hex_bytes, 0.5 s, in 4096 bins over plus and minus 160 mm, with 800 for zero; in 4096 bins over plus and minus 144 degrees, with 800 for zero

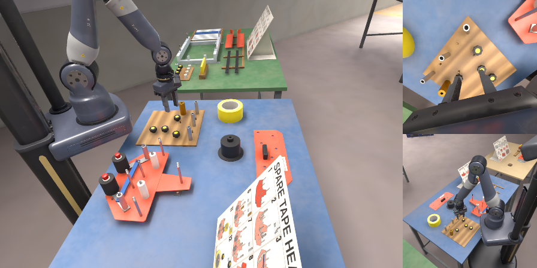R -172 502 863, 0 100 -1, -61 0 -79, 43. Base. Camera 625, -6 61 79, 100 9 0

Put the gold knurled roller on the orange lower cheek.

5BD3578EC7FD7FE8009B5800800800
